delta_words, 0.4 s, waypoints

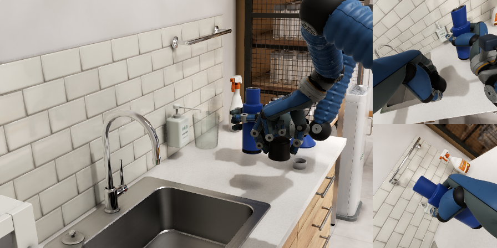R 178 539 1659, -100 -1 -6, -6 8 99, 8, tips 27 56 196, 37 98 198, 7 83 197, -21 88 192. L 296 570 1417, -1 100 2, 94 1 -34, 64, tips 27 -29 198, 42 -118 199, 11 -118 200, -19 -68 90. Camera 743, -1 32 95, 100 3 0

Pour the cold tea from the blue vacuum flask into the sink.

R left 44 up 1 near 126 tipnear 10 ccw 8 tipleft 1 close 8t502515496i500493498m500500500r500498499 L left 28 up 85 near 98 tipnear 1 ccw 20 tipright 1 close 15t502476496i499512498m500512497r500500500
